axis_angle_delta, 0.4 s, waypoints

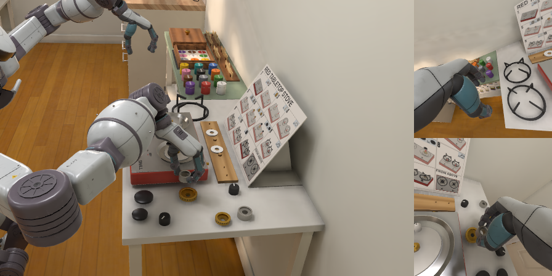R 745 -231 93, 1 1 -100, 80 -60 0, 27, tips 22 34 153, 34 81 154, 8 82 154. L 643 415 242, 1 1 -100, -94 -33 -1, 72, tips 21 -14 153, 34 -107 155, 9 -106 154. Base. Camera 576 -1195 843, 19 82 -53, 98 -18 8

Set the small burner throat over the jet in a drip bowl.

right position: -0.2 9.0 2.3; rotation: -0.03 0.02 -1.00 17.2; gripper: 1.3; thumb: 0.2 1.4 -0.4; index: -0.1 -0.7 -0.2; middle: 0.0 -0.6 -0.2
left position: 0.0 0.0 0.0; rotation: -0.80 -0.55 -0.23 0.1; gripper: 4.3; thumb: 0.0 -1.4 0.0; index: 0.0 1.7 0.0; middle: 0.0 1.8 0.0
base: 0.0 0.0 0.0
